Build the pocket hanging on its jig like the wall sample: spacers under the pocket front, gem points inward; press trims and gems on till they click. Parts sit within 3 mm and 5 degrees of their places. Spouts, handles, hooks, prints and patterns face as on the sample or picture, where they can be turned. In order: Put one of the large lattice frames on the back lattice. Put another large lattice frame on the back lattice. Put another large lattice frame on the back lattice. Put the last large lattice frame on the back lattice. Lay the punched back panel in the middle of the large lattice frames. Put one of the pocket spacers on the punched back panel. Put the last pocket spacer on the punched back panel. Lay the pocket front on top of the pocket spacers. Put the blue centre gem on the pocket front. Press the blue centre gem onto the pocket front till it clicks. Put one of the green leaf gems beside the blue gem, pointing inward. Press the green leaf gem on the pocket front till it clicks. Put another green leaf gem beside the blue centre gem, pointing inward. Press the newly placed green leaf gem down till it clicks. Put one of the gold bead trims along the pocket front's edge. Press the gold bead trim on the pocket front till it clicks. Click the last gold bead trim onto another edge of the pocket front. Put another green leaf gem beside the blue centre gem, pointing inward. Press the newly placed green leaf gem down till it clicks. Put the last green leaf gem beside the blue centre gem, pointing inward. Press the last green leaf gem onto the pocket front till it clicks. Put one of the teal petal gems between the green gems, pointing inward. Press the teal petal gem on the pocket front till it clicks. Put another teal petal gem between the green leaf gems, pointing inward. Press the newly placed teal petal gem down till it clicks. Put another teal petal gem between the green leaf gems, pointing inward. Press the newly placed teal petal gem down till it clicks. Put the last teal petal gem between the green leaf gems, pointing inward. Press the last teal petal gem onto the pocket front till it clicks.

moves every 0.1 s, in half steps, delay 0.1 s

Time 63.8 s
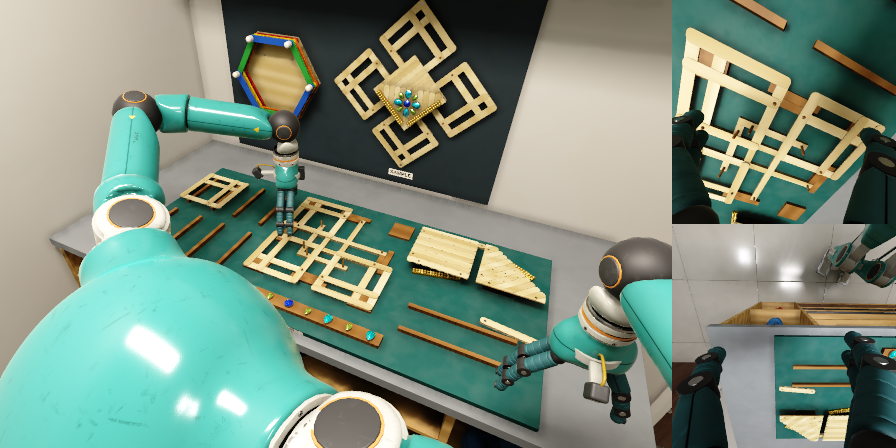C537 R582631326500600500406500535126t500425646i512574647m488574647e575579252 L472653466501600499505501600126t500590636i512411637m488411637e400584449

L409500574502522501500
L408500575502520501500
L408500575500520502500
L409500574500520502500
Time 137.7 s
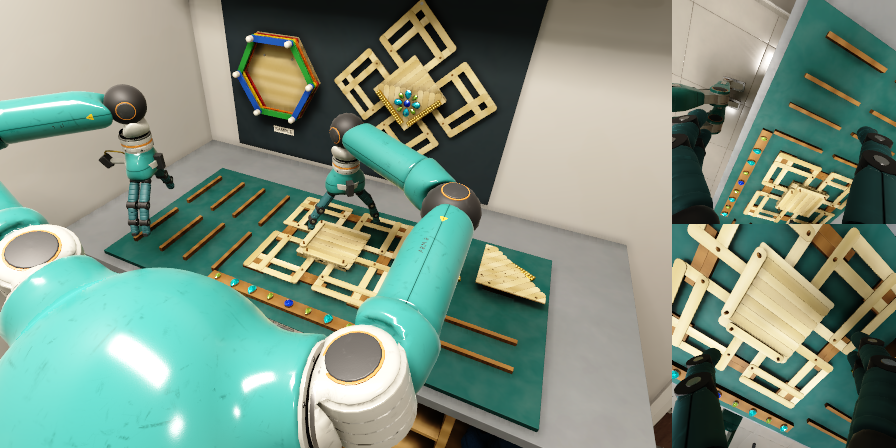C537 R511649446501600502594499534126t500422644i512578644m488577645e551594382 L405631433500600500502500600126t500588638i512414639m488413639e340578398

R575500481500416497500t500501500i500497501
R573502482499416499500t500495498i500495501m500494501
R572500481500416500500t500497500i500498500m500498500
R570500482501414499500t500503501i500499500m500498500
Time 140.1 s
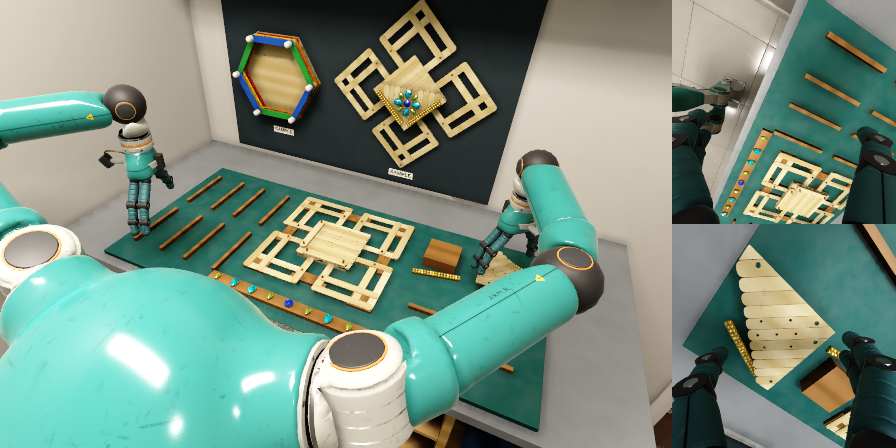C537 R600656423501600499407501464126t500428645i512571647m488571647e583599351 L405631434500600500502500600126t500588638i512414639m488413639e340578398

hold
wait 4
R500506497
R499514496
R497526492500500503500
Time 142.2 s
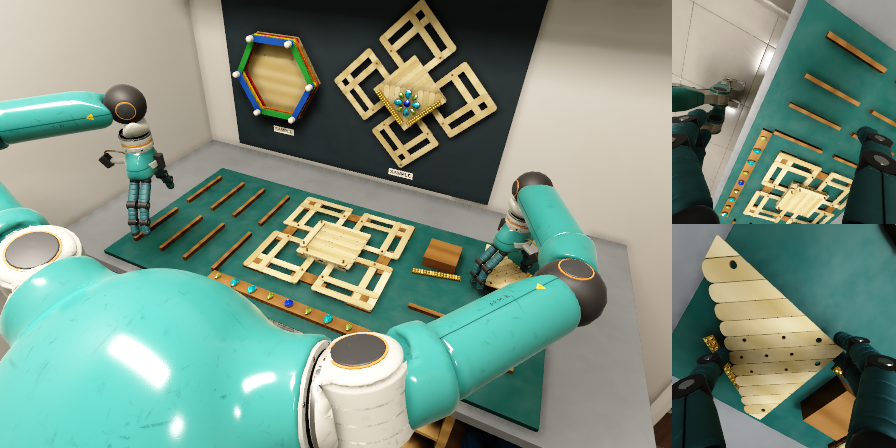C537 R600667421500600498406499465110t500434645i512561647m488561647e584603348 L405631434500600500502500600126t500588638i512414639m488413639e340578398

Rt500506503i500500502m500500502
Rt500507502m500497501
Rt500509501i500495500m500495500
hold
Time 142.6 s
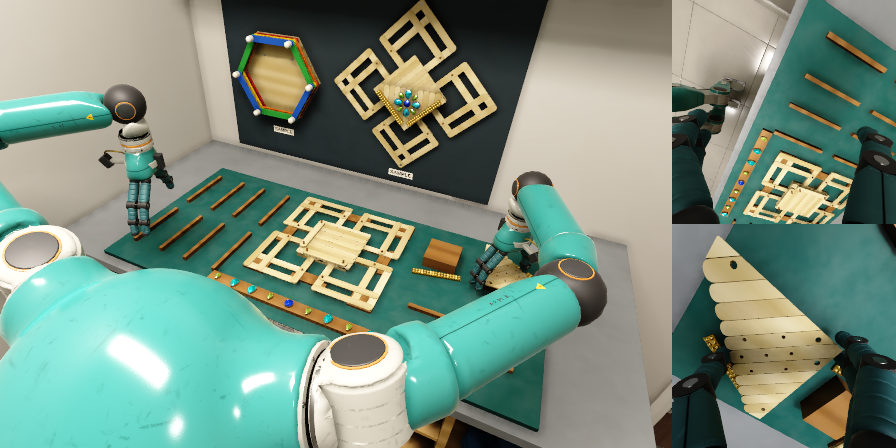C537 R600666421500600498406499465113t500433647i512564649m488564649e584603348 L405631434500600500502500600126t500588638i512414639m488413639e340578398

hold
Rt500509501i500498500m500498500
R497494500
R496486499
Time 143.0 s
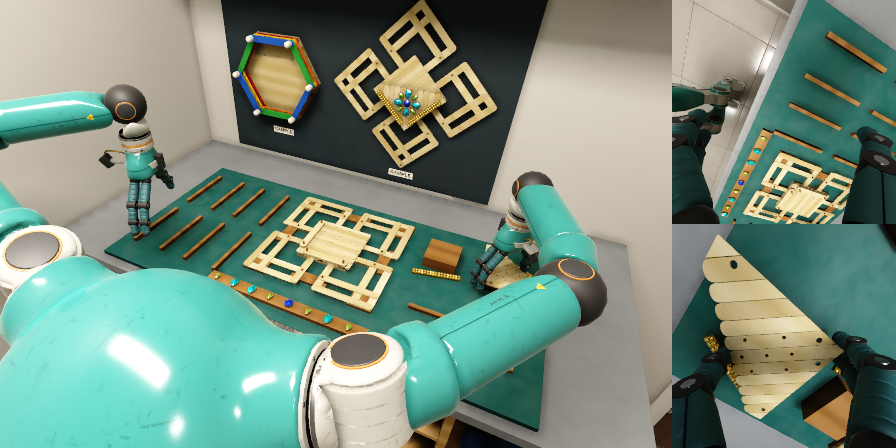C537 R600666421500600498406499465109t500435646i512561648m488561648e584603348 L405631434500600500502500600126t500588638i512414639m488413639e340578398

R494470500
R493450502
R476452507t500508501i500494500m500494500
R441472515t500507501m500493501
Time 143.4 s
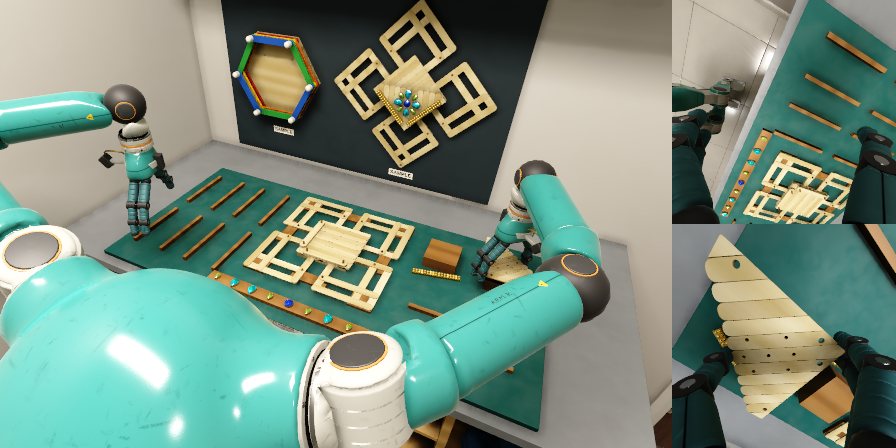C537 R599659421500600499406499465108t500437646i512562648m488563648e584600348 L405631433500600500502500600126t500588638i512414639m488413639e340578398

R413488524i500493501
R399496527e488496521
R393500527e483496529
R392500528e479500533
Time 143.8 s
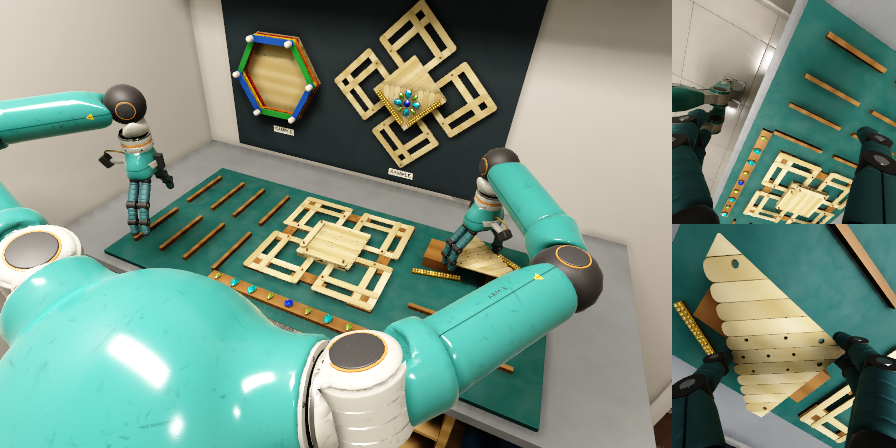C537 R580656426500600499406500465108t500437646i512561647m488562648e582599351 L405631434500600500502500600126t500588638i512414639m488413639e340578398

R392502528499500501500e474504541
R393500530e468504547
R392500528e464502549
R393500527
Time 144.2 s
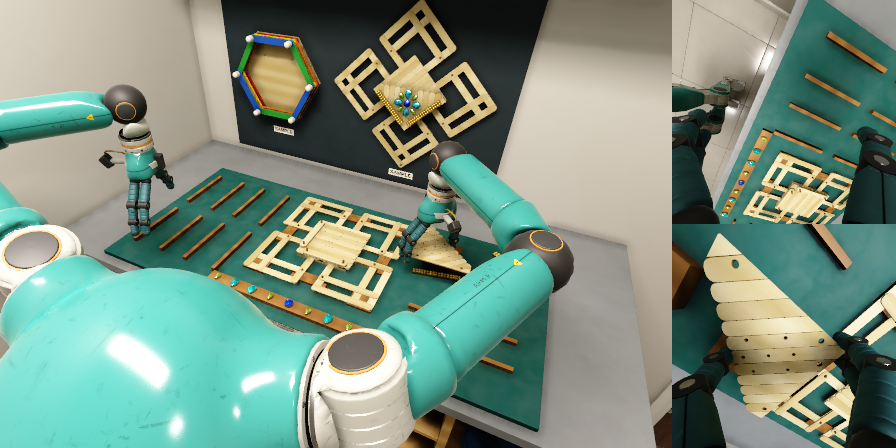C537 R556656432500600498406499465108t500437646i512561647m488562648e577599360 L405631434500600500502500600126t500588638i512414639m488413639e340578398

R394500528
R394500528
R393500530
R392498528500502500500
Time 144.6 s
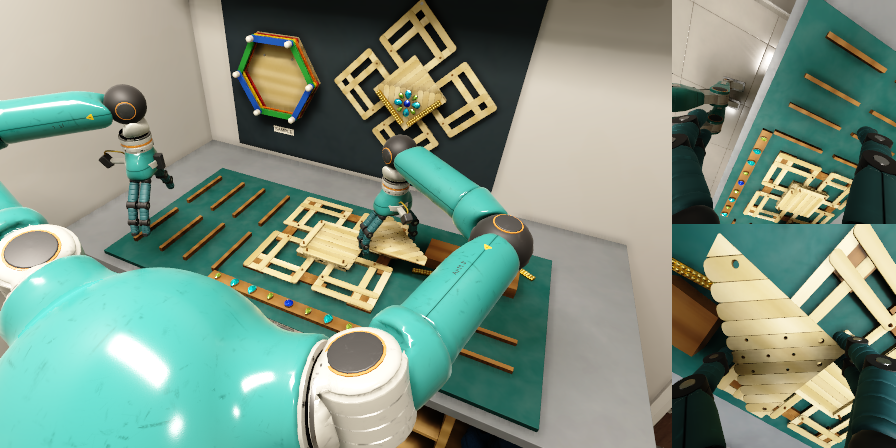C537 R532656438500600498406499465108t500437646i512561647m488562648e567600370 L405631434500600500502500600126t500588638i512414639m488413639e340578398

R393498527e433496549
R394500528e429494545
R397502528e424498544
R403504525e424500538
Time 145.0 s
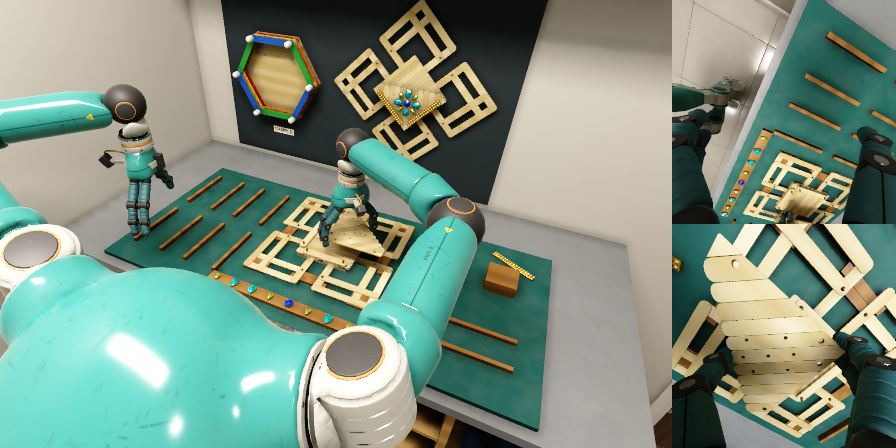C537 R509656445500600498406500466108t500437646i512561647m488562648e552600381 L405631434500600500502500600126t500588638i512414639m488413639e340578398

R422512520
R448526513
R472536509
R490530504
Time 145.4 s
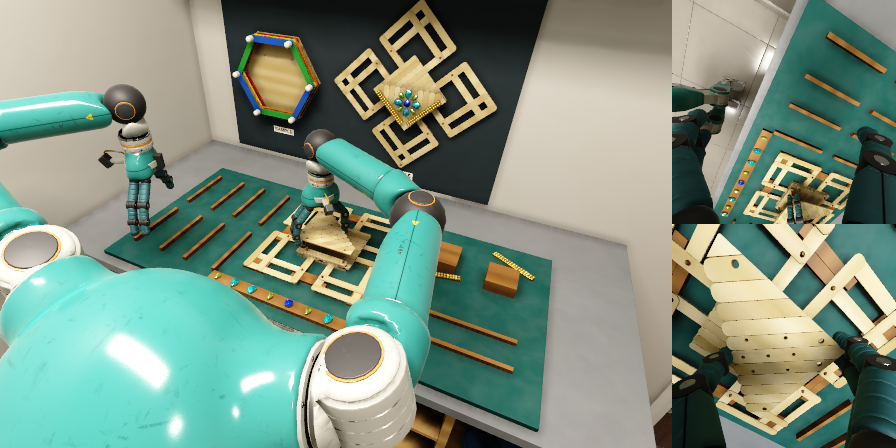C537 R495659448501600498406500466108t500437646i512561647m488562648e538601388 L405631434500600500502500600126t500588638i512414639m488413639e340578398

R499518501
R500508500
hold
hold
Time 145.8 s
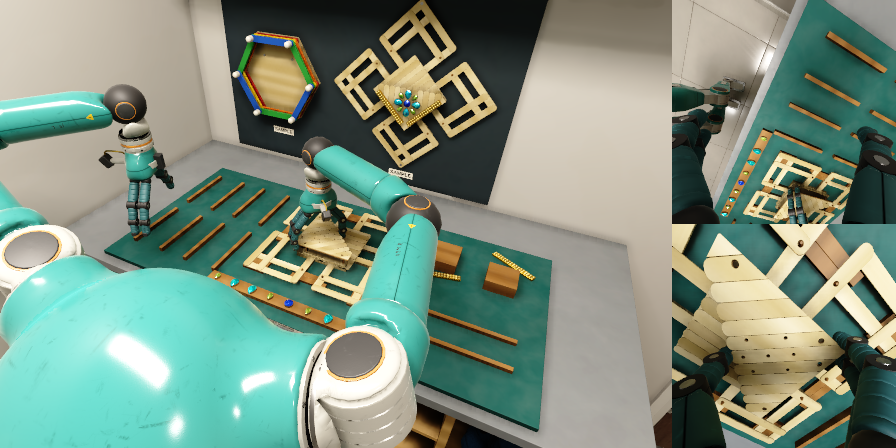C537 R493664449500600499406500465108t500437646i512561647m488562648e537604388 L405631434500600500502500600126t500588638i512414639m488413639e340578398

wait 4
R500502500501500499500
R504506501504502499500
R507508501506502497500
R503508500
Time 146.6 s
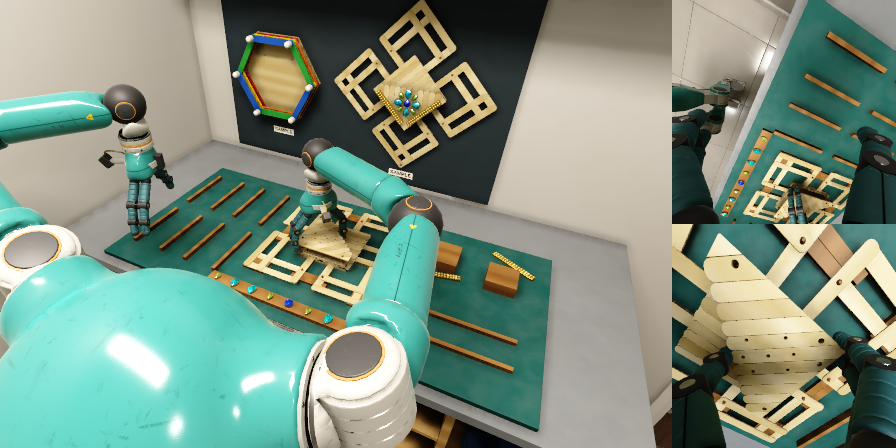C537 R494664449501600500406501466108t500437646i512561647m488562648e538604388 L405631434500600500502500600126t500588638i512414639m488413639e340578398

R500508500
R500510500
R500510500
R500510500
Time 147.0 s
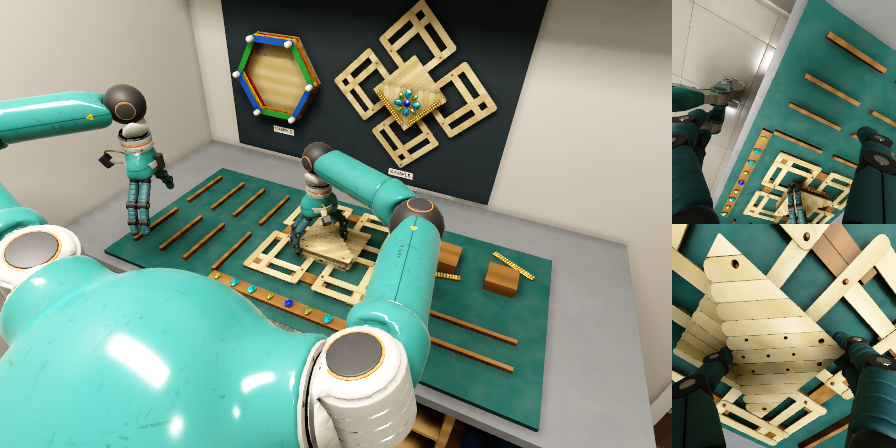C537 R494667449502600502406502466108t500437646i512561647m488562648e538605388 L405631434500600500502500600126t500588638i512414639m488413639e340578398

R500510500
R500508500
R500500500
hold
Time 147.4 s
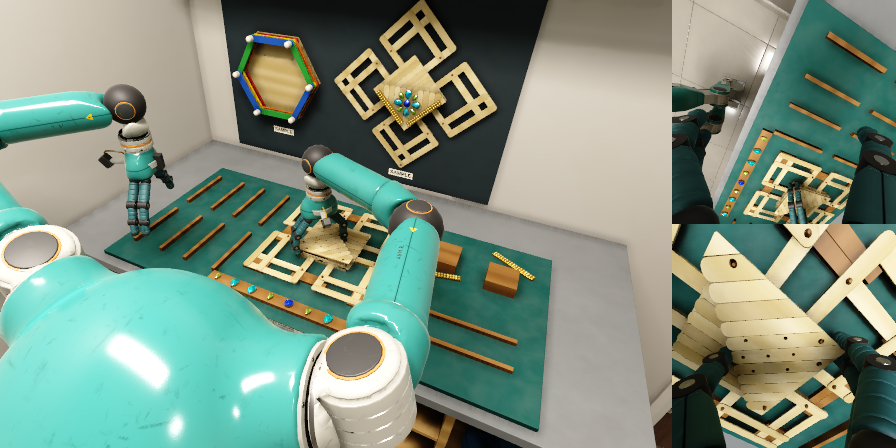C537 R494668449502600502406503466108t500437646i512561648m488562648e538606388 L405631433500600500502500600126t500588638i512414639m488413639e340578398

hold
hold
hold
hold
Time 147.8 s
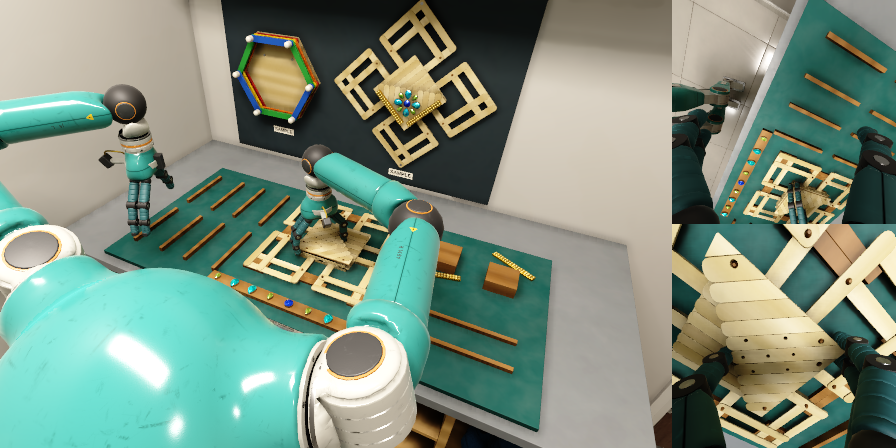C537 R494668449502600502406502466108t500437646i512561648m488562648e538606388 L405631434500600500502500600126t500588638i512414639m488413639e340578398

Rt500506501i500495501
Rt500502500i500498500m500498500
Rt500499500i500501500m500501500
Rt500498500i500502500m500502500
Rt500497500i500503500m500503500
Rt500496500i500504500m500504500
